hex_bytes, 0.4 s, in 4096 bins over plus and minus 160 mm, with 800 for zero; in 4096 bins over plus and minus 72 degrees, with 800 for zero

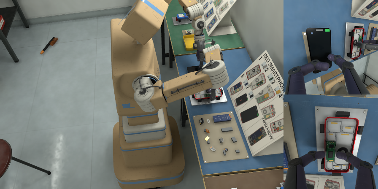R 272 1172 949, 0 100 0, -8 0 100, 25, tips 0 -21 130, 0 20 131. L 244 1130 1138, 5 88 -47, 8 -47 -88, 0, tips 0 0 146, 0 -11 109. Base. Camera 1201, -7 77 64, 100 9 0

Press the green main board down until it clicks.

8067ED6D18008017E3CDB800800800800800800800800800800800800FFF800800800800800800800800800
